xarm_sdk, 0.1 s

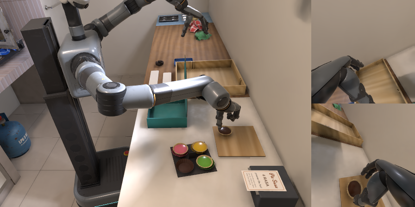R 611 -421 76, 2 1 -100, 86 50 2, 60, tips 17 9 124, 27 85 125, 6 85 125, -13 40 67. L 607 -23 335, 0 0 -100, -100 0 0, 96, tips 17 13 122, 29 -106 123, 6 -107 125, -18 -107 121. Base. Camera 226 -1103 712, 11 81 -57, 98 -19 -8
right.set_servo_cartesian([610.7, -420.5, 76.2, 178.7, -0.2, 120.1])
right.set_gripper_position(529)
right.move_thumb(16.9, 8.8, 123.6)
right.move_index(27.0, 85.0, 124.9)
right.move_middle(5.6, 85.0, 124.6)
right.move_ring(-13.1, 40.2, 66.5)
left.set_servo_cartesian([607.3, -23.3, 335.0, 180.0, 0.0, -90.0])
left.set_gripper_position(850)
left.move_thumb(16.8, 12.6, 122.0)
left.move_index(29.1, -106.0, 123.5)
left.move_middle(5.6, -106.9, 124.6)
left.move_ring(-18.0, -107.0, 121.0)
base.move(0.0, 0.0, 0.0)

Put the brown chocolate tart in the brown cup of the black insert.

right.set_servo_cartesian([614.2, -417.1, 76.0, 178.6, -0.3, 120.3])
right.set_gripper_position(528)
right.move_thumb(16.8, 8.9, 123.6)
right.move_index(27.3, 85.1, 125.0)
right.move_middle(5.6, 84.9, 124.6)
right.move_ring(-13.2, 40.1, 66.0)
left.set_servo_cartesian([605.9, -23.8, 335.7, 180.0, 0.0, -90.0])
